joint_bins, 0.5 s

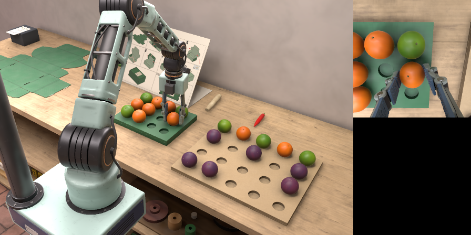R joints -21 42 -12 93 11 46 -10, 553 121 55, 0 0 -100, 25 -97 0, 51. Torso joints 354. Base. Camera -401 -537 842, 69 46 -56, 56 -83 0

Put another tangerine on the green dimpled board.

128 127 128 128 128 130 128 114 128 128 128 128
